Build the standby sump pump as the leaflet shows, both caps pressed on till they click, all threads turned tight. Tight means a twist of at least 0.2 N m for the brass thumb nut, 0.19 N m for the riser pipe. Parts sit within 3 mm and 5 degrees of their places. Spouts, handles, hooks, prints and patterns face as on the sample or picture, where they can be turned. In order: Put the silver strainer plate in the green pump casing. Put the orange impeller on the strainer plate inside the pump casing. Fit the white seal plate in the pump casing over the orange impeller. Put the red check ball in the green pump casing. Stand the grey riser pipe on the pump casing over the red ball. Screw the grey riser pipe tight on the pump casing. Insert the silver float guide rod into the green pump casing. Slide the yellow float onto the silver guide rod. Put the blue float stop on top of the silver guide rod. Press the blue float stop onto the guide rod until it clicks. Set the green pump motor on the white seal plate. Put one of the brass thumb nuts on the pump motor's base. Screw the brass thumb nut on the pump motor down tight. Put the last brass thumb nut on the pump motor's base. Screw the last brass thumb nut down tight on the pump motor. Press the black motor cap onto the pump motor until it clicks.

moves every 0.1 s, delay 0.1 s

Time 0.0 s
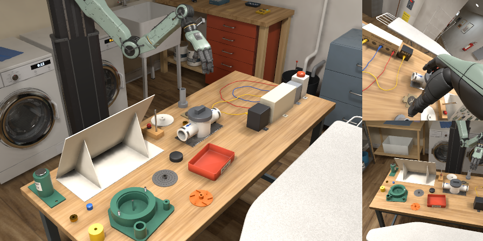C532 R529678667500600500551500414115t519487648i527625649m505626650r484626645e442670709

hold
R500498500
R500492500e500492500
R500484500e500483500
R500477500e500478500
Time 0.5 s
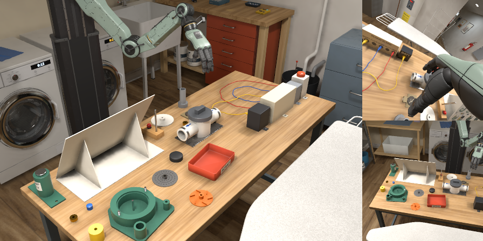C532 R529673667500600500551500414115t519487648i527625649m505626650r484626645e442667709

R499474500e502477500
R500474500e502478500
R500479500e501480500
R500482500e499481500
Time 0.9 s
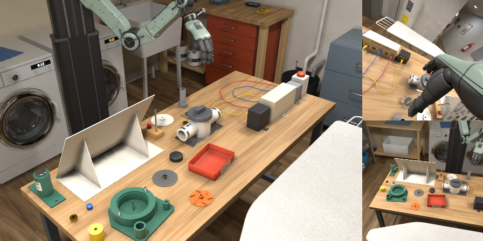C532 R529663667500600500551500414115t519487648i527625649m505626650r484626645e443657708

R500481500e499480500
R500479500e500479500
R499480500e500480500
R499483500e498482500
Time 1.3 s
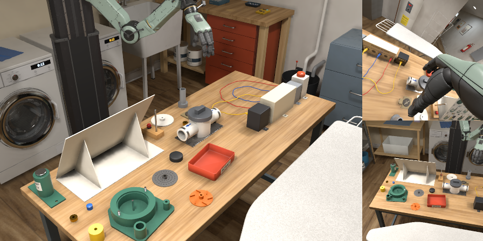C532 R529654667500600500551500414115t519487648i527625649m505626650r484626645e443648708

R500490500e497485501
hold
R500500500
hold
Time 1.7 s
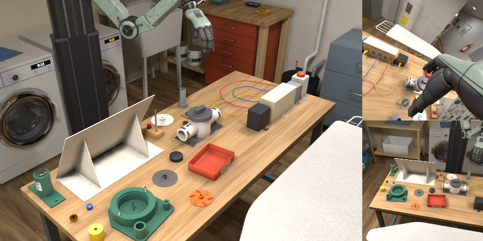C532 R529652667500600500551500414115t519487648i527625649m505626650r484626645e442644709

hold
hold
R490498494497497499500
R478497488494493498500
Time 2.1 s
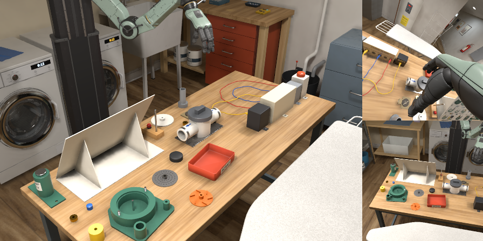C532 R527652665501600497554497416115t519487648i527625649m505626650r484626645e441645709

R467497482492490497500
R461496477491487496500
R457496475490486495500
R457496475489486495500
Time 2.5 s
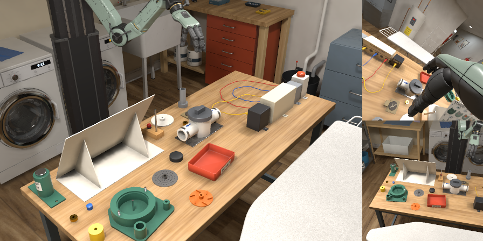C532 R512650656508599485567484427115t519487648i527625649m505626650r484626645e424656707

R457497475489487496500
R457497475489487496500
R457497475489486496500
R457497475489486496500
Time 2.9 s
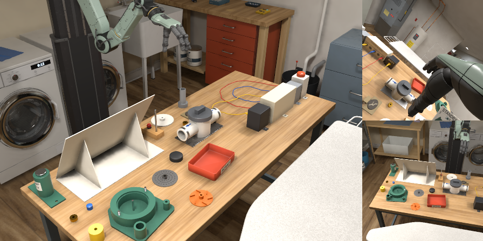C532 R494648645519594471579468448115t519487648i527625649m505626650r484626645e404664708

R458497475490487497500
R458497475491488499500
R458497474491488501500
R458497473491488502500
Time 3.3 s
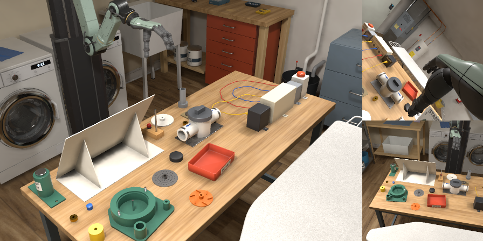C532 R473646633529588462587459472115t519487648i527625649m505626650r484626645e392666709

R457496473492489504500
R456496472492490507500
R457496471493491509500
R457496471494491510500
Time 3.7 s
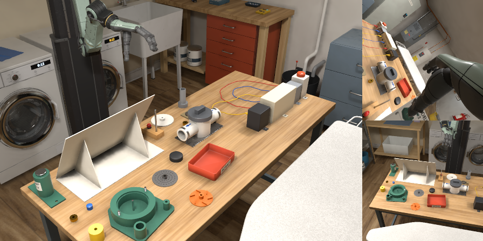C532 R455645622528585456593464489115t519487648i527625649m505626650r484626645e387666702

R457496472494492512500
R457496472493492512500
R457495472493492512500
R456495472494492512500
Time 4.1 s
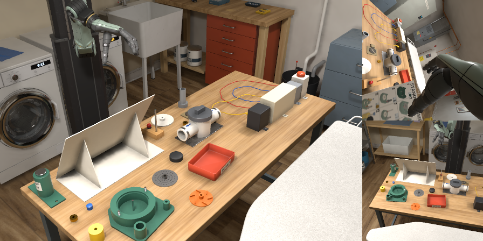C532 R436643610520584450598479505115t519487648i527625649m505626650r484626645e384662689

R457496472494492512500
R460496473494493512500
R468497478496494510500
R477497485497496507500
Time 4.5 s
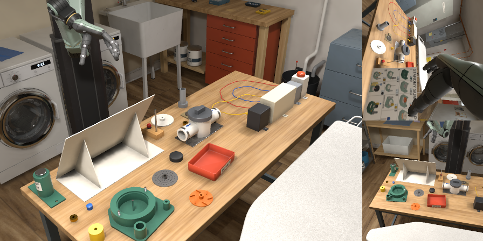C532 R417641597513582445598497518115t519487648i527625649m505626650r484626645e379656677

R487498492498498504500
hold
R500500500
hold
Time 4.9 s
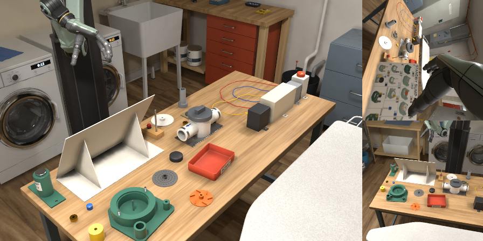C532 R414641596511582444598500519115t519487648i527625649m505626650r484626645e378655675

hold
Ri499500500m500497500
Ri497500500m500477497r500485501
R500499500i495500500m501444479r500454492
Ri494500499m502434451r502428462
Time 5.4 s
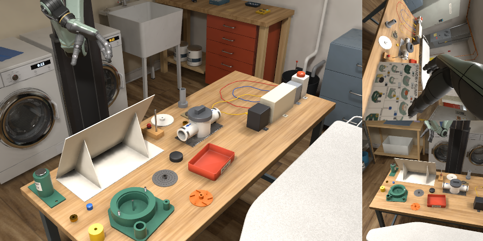C532 R414641596511582444598500519112t519487648i525625649m505612649r484618646e378655675

Rm502453446r503439441
Rm502481462r503469448
Ri499504499
Rm500499495r500499491
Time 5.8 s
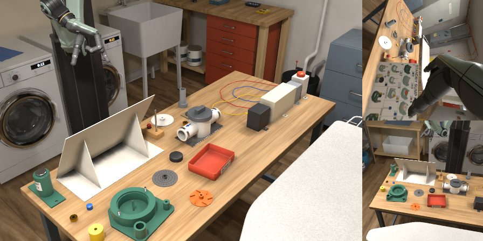C532 R414640596511582444598500519080t520487647i520621650m508552592r487548586e378655675

Rm500500498r500501494
B503500500
Rr500501497 B508500500
B516500500
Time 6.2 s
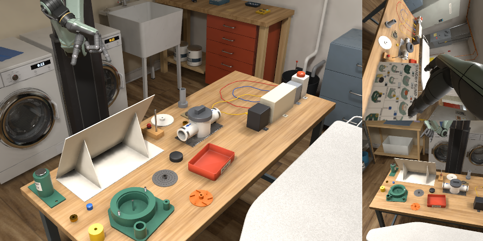C532 R415640596511582444598500519082t520487647i520625648m508552590r487549580e379655673

B524500500
R502502497 B532500499
B538500499
B544500499
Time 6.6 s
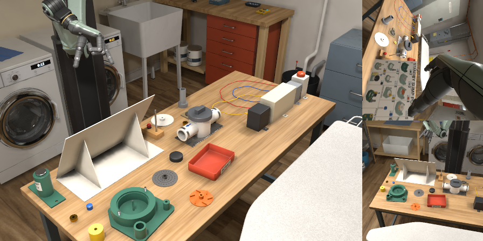C532 R422640584511582444598500519082t520487647i520625648m508552590r487549580e386655662

B550500500
B554500499
B557500499
B560500499
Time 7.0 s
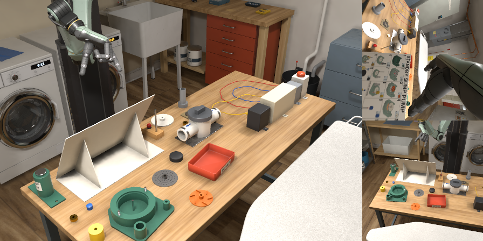C532 R432640567511582444598500519082t520487647i520625648m508552590r487549580e397655642

B562500499
B562500499
B562500499
B561500500
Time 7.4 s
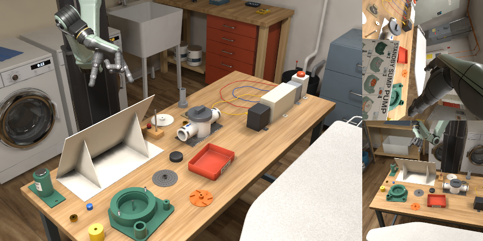C532 R445641543511582444598500518082t520487647i520625648m508552590r487549580e411655619

B559500500
B555500499
B551500499
B546500499
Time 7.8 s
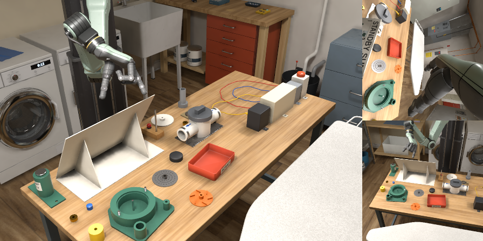C532 R458641520511582444598500518082t520487647i520625648m508552590r487549580e423655597

B540500500
B534500500
B527500500
B519500499
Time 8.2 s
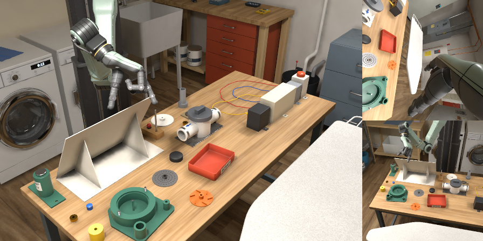C532 R466641506511582444598500518082t520487647i520625648m508552590r487549580e431655584

B511500500
hold
hold
hold
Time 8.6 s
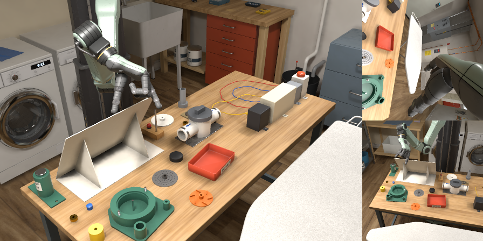C532 R468641503511582444598500518082t520487647i520625648m508552590r487549580e432655582

hold
hold
hold
hold
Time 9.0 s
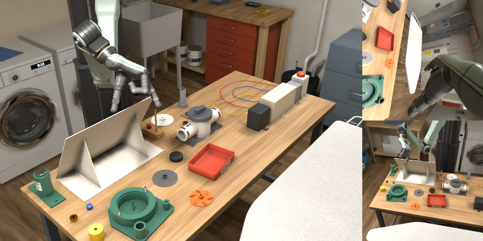C532 R468641503511582444598500518082t520487647i520625648m508552590r487549580e432655582

hold
R508508500501497501500t500502501i499493502
R517518498503494501500t500505501i499490501
R526527496504492502500t500509501i500487501
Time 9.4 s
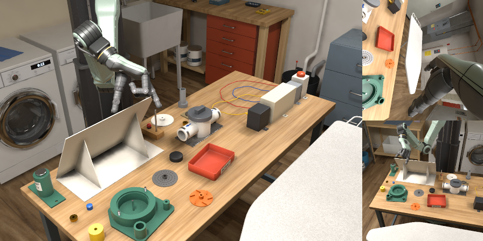C532 R470643503512583445598500521080t520488648i520622649m508552590r487549580e434655582

R532533496505490503500t500511501i500489500
R534535496505489503500t500510501i500490500
R534535496505489502500t500507499i500490498
R534536496505489502500t500505499i500489493
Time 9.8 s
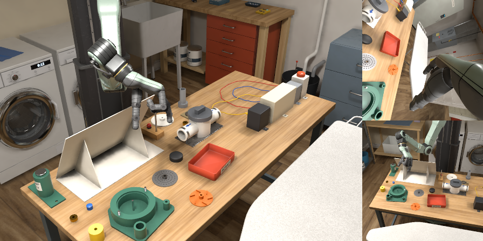C532 R486660501517588455593502538058t520501650i519604650m508552590r487549580e440654581

R534537496506488502500t500507499i501489487
R535536496506488502500t500508499i502490483
R535536496505489502500t500509495i502491487
R534534496504489502500t500510488i502491493
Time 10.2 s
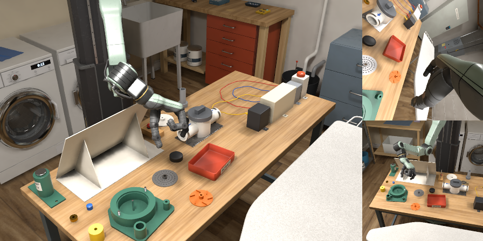C532 R500674499520592465586501552044t520509648i521591634m508552590r487549580e447651576

R532533497505489502500t502511483i501496498
R529530497504491502500t502510484i501496500
R525528497504492502500t501510490i500497500
R522526498504491502500t500508497i499500500
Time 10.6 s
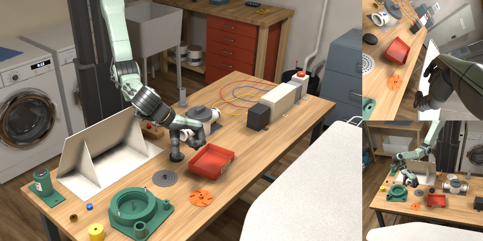C532 R513689498521595475577500564027t522523631i523584630m508552590r487549580e455643568

R516525502503491502500t500504501i501494498m500500498r500500499
R509525506503491503500t500496500i500499500m500500499r500499500
R506525507503491503500t500498499r500499500
R499525512504489504500t500502499m500500501r500500501
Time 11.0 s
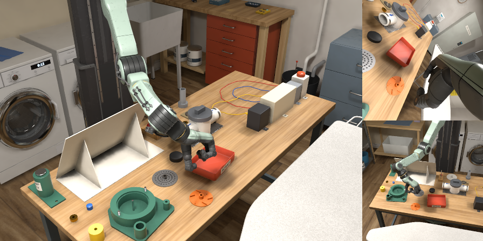C532 R520702500520597485566498576023t522525629i523581630m508552589r487548580e461634561

R487529520505487505500
R476529526504487505500t501504500r500501500
R469525528504488505500t501508497i501491497m500500498r500500498
R465521530504488506500t500501500i500500501m500500501r500500499
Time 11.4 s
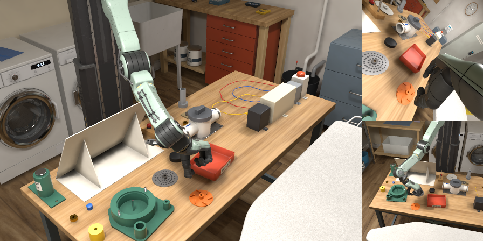C532 R511714511515599495550497587016t522531628i523581630m508552589r487549580e461635562

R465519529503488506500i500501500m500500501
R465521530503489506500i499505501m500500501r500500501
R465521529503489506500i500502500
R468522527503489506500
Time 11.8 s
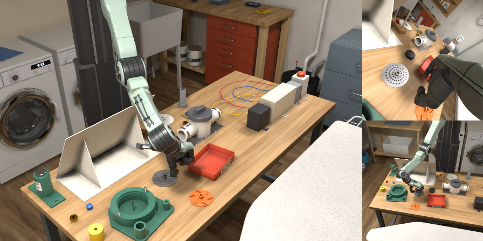C532 R497722523508600501536497593017t522531629i523582630m508552590r487548579e456645571

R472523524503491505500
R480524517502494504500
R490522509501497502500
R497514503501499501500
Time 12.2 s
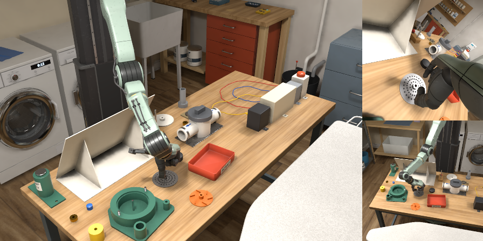C532 R486732532502600504525495597018t522530629i523582630m508552590r487548580e454647574

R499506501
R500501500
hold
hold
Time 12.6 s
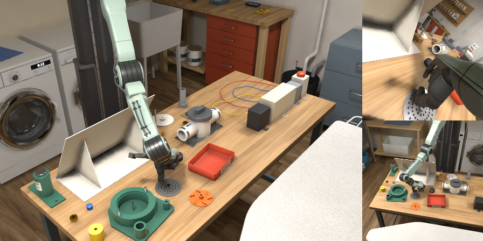C532 R486735533501600505525495597018t522530629i523582630m508552590r487548580e455647573

R499495495500503501500
R496488488499507502500
R493480479499512502500
R490474473499516503500
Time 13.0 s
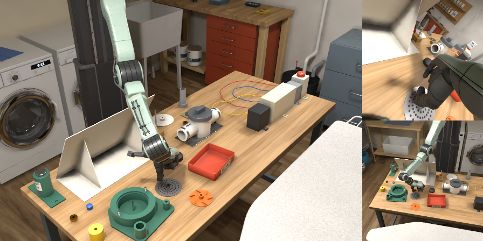C532 R485732529500600504532496595018t522530629i523582630m508552590r487548580e453646572

R489470469499517504500
R489470469499518505500
R489471468498519505500
R489470468498519504500
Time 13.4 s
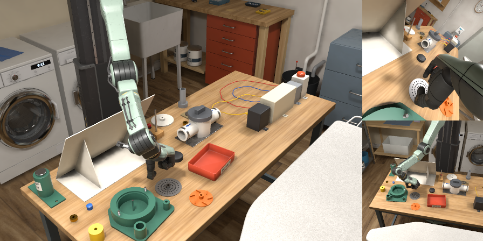C532 R479717514494600503559501581018t522530629i523582630m508552590r487548580e448643566

R489470469499518504500
R489470468499518504500
R489471469498518504500
R489470468498518505500
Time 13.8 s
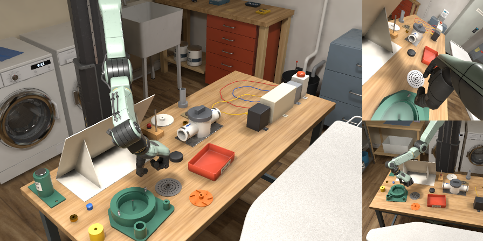C532 R474705502489599504577506564018t522530629i523582630m508552590r487548580e445637560

R489469468498518505500
R489470468498519504500
R489470469498519504500
R489470468498518504500
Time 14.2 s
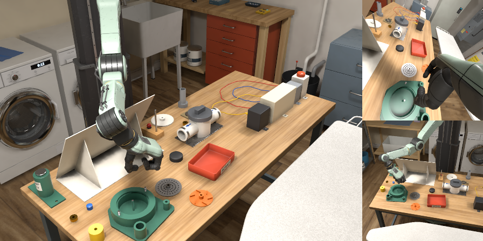C532 R468690486483598506592514536018t522530629i523582630m508552590r487548580e441629552

R489470468498518504500
R489471468498518504500
R491474472498518504500
R494477476498519504500
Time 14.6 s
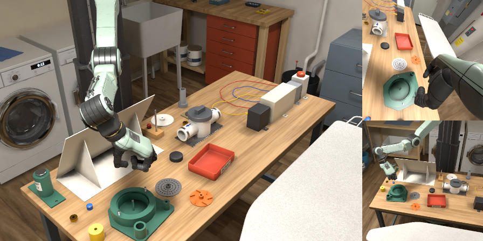C532 R463678473479597509598520509018t522530629i523582630m508552590r487548580e439620545

R496482481498519504500
R499487486497518503500
R502493491497518502500
R505499497497518502500
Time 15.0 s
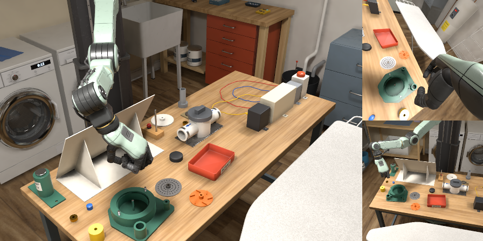C532 R462672466478597513595524480018t522530629i523582630m508552590r487548580e439619545

R507504502496518502500
R509507505496519502500
R511508507496519501500
R511509508496518501500
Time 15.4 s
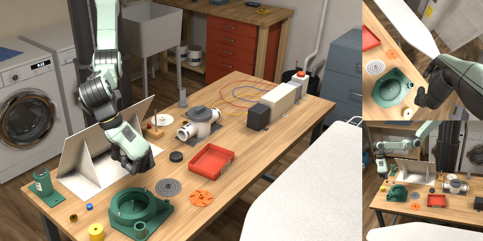C532 R466674468479597514584525452018t522530629i523582630m508552590r487548580e441631553

R511509508497518502500
R511509507497518502500
R511509507496518501500
R511510508496518501500
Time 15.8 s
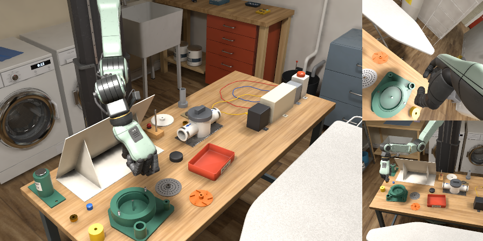C532 R470678471481597514570524432018t522530629i523582630m508552590r487548580e444640562

R510509508496519502500
R511509508497519502500
R511509507497518501500
R511509507496518502500
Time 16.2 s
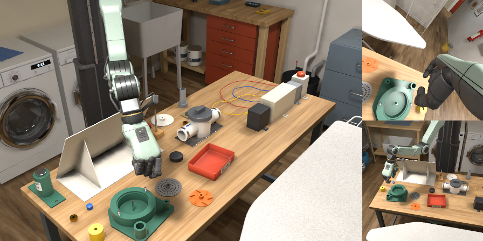C532 R476682474483598514544520412018t522530629i523582630m508552590r487548580e448646570

R511509507496518502500
R511508507496519501500
R510509508497519501500
R511509508497518502500
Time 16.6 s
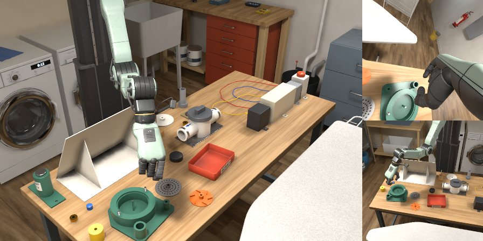C532 R480686477485598514520516403018t522530629i523582630m508552590r487548580e452649576

R511509508496518502500
R511509507496518502500
R511509507496519502500
R511509508497519501500
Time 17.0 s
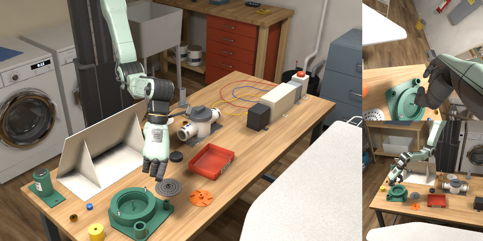C532 R485690480486598512492511401018t522530629i523582630m508552590r487548580e457650580

R511509508497518501500
R510509507496518502500
R510508507496518502500
R511508508497518501500
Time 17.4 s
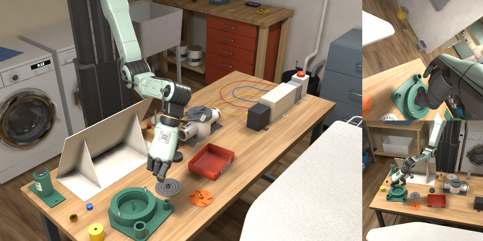C532 R489694483487599510464505407018t522530629i523582630m508552590r487548580e463649581

R508506506498514501500
R503503502
hold
R500500500500500500500
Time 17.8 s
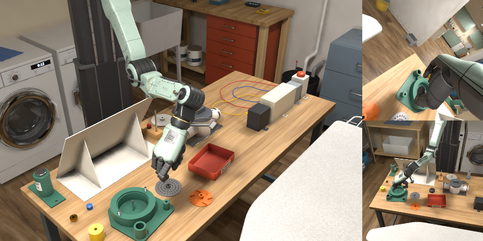C532 R492696485488599510449502414018t522530629i523582630m508552590r487548580e465648580

hold
hold
R503502502499505500500
R507506505498512501500
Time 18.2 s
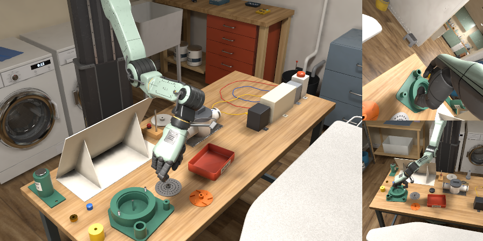C532 R493696486488599510446502416018t522530629i523582630m508552590r487548580e466648580

R510508507497517502500
R511509508496519502500
R511509508496519501500
R511509508497518501500
